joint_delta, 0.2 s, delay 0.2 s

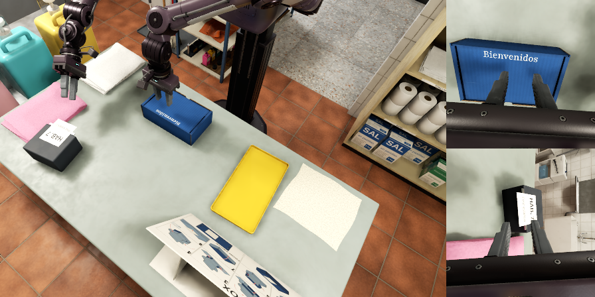R joints 78 60 -99 77 -11 13 2, 709 -295 987, 72 48 -50, 52 10 85, 30. L joints 118 -4 -130 76 -55 36 -6, 534 -21 1005, 0 0 -100, 3 -100 0, 36. Torso joints 770. Base. Camera 998 454 1749, -48 -23 -85, -55 83 9

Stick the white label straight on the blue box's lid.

R406443521421665518466497 L499499499498500501499500 B500500500
